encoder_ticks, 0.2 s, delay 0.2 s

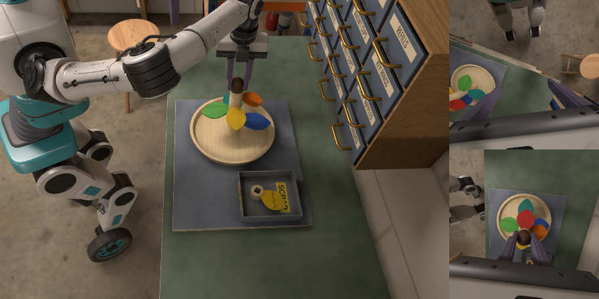R joints -45 131 46 84 -61 86 -34, 494 -360 1036, 0 0 -100, 85 -53 0, 34. L joints 121 4 -95 73 -60 97 -111, 440 -27 1103, 0 0 -100, 0 100 0, 128. Torso joints 336. Camera 37 -935 1762, 34 46 -82, 84 -54 5
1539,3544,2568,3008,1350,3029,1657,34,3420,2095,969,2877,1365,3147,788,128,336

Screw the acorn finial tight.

1574,3574,2488,3012,1395,2984,2214,24,3419,2093,968,2873,1364,3147,786,128,336
